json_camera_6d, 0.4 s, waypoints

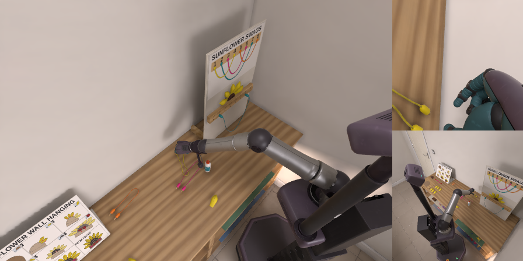R -89 118 1413, -12 4 99, -99 9 -12, 16, tips 15 25 124, 16 69 125, 7 43 74, -10 41 66, -22 39 59. Base. Camera 2096, -1 -62 -79
{"arm": {"position": [-0.089, 0.118, 1.413], "rotation": [0.092, 0.995, -0.032, -0.988, 0.088, -0.125], "gripper": 0.016, "thumb": [0.015, 0.025, 0.124], "index": [0.016, 0.069, 0.125], "middle": [0.007, 0.043, 0.074], "ring": [-0.010, 0.041, 0.066], "little": [-0.022, 0.039, 0.059]}, "base": [0.000, 0.000, 0.000]}

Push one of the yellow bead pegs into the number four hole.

{"arm": {"position": [-0.105, 0.108, 1.415], "rotation": [0.205, 0.976, 0.076, -0.962, 0.216, -0.168], "gripper": 0.015, "thumb": [0.015, 0.025, 0.124], "index": [0.015, 0.068, 0.125], "middle": [0.007, 0.043, 0.073], "ring": [-0.010, 0.041, 0.066], "little": [-0.021, 0.040, 0.059]}, "base": [0.000, 0.000, 0.001]}
